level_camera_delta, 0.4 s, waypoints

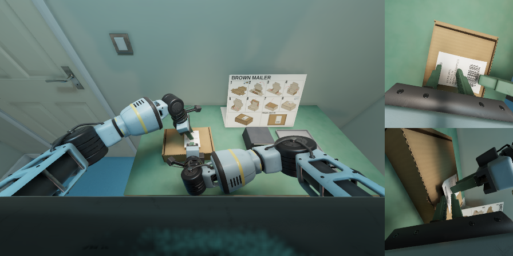R -1 521 329, -3 46 89, -3 -89 46, 12. L -8 528 408, 34 94 2, 6 0 -100, 36. Base. Head 0 50. Camera 619, 0 76 65, 100 0 0

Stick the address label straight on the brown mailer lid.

R508481459499500500505 L500500500500500500501 B500500500
